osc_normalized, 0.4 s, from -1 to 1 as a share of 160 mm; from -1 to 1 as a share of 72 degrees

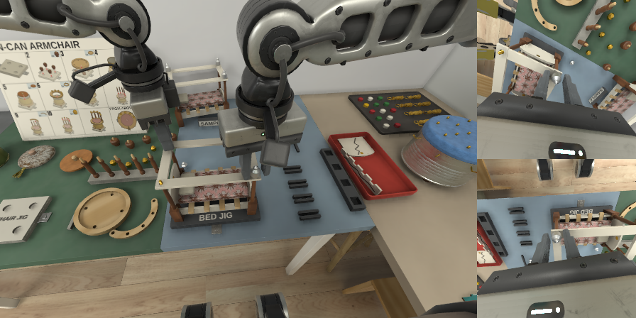R 323 -63 175, 0 0 -100, -17 99 0, 27. L 424 107 174, 0 0 -100, 97 23 0, 27. Base. Head -6 49. Camera 118 -9 444, 66 -7 -75, -11 -99 0

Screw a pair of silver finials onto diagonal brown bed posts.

[0.000, 0.000, 0.000, 0.000, 0.000, 0.000, 1.00, 0.000, 0.000, 0.000, 0.000, -0.001, 0.004, 1.00, 0.000, 0.000, 0.000, 0.000, 0.000]
